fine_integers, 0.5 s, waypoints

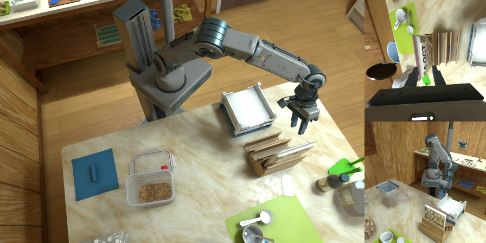R 674 86 370, 35 -22 -91, -79 46 -41, 36. Base. Camera 595 -475 1196, -30 31 -90, 75 67 -2
67396,8642,36992,-14354,25125,-5423,3571,0,0,0

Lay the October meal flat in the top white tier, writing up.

71266,6458,35774,-15430,26881,-1443,3571,-1,0,1
